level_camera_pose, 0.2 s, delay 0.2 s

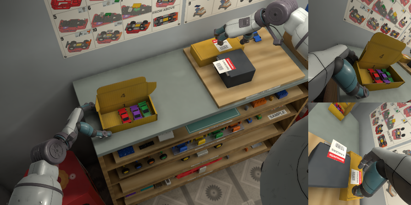R 310 941 928, 3 92 38, -100 0 6, 64, tips 21 16 153, 30 100 155, 6 101 155. L -186 1035 613, 76 57 30, 35 4 -94, 89, tips 22 -3 153, 30 -112 154, 6 -113 154. Base. Camera 1863, 0 83 56, 100 0 0
R578735482503592538400500506064t500500500i500500500m500500500 L453759403576557530535504406089t500500500i500500500m500500500 B500500500

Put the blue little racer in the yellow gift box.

R598740501505591541401500514065i500501500 L453759403576557530534504406074t500494501i500502501m500503500
